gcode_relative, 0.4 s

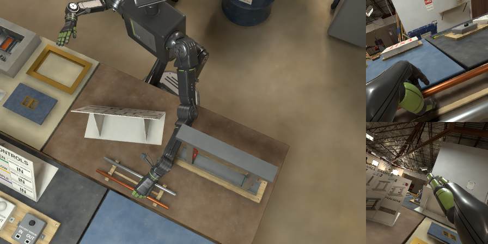R 331 -302 200, 45 67 -58, 59 27 76, 30, tips 56 104 74, 27 144 97, 4 154 102, -17 145 97, -39 121 88. L 668 437 29, 41 -27 -87, -91 -22 -36, 18, tips 15 -23 125, 15 -70 126, 6 -43 74, -10 -40 66, -21 -39 60. Base. Camera 732 816 1710, -28 -24 -93, -66 75 0

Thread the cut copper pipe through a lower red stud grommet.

T1 G91 G1 X0.0 Y0.0 Z0.0 A0.0 B0.0 C0.0 S29.5
T2 G91 G1 X1.3 Y-0.8 Z-3.1 A0.0 B0.0 C0.0 S13.5
T2 M100 (thumb) -0.1 -5.9 0.0
T2 M100 (index) 0.0 5.5 0.0
